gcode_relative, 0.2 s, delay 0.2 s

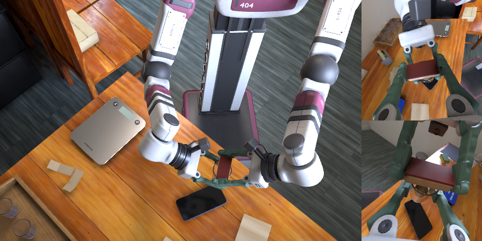R 524 -133 963, 25 85 -47, 96 -28 0, 41. L 523 -140 1014, -23 -78 -58, -96 29 0, 63. Camera 810 -270 1841, -46 3 -89, 5 100 1

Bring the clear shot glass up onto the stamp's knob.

T1 G91 G1 X0.0 Y0.0 Z0.0 A0.0 B0.0 C0.0 S32.1
T2 G91 G1 X0.7 Y0.6 Z-0.3 A0.0 B0.0 C0.0 S53.8
